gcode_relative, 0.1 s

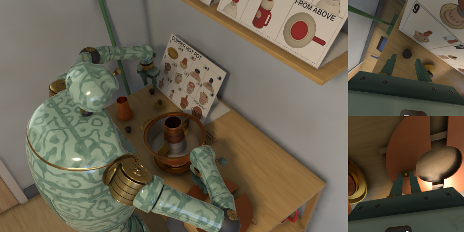R 379 -187 42, 1 -1 -100, 0 -100 1, 19. L 547 469 65, 0 0 -100, 34 -94 0, 50. Base. Camera -120 -834 1309, 36 60 -72, 81 -58 -7

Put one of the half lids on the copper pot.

T1 G91 G1 X0.2 Y-0.4 Z-3.2
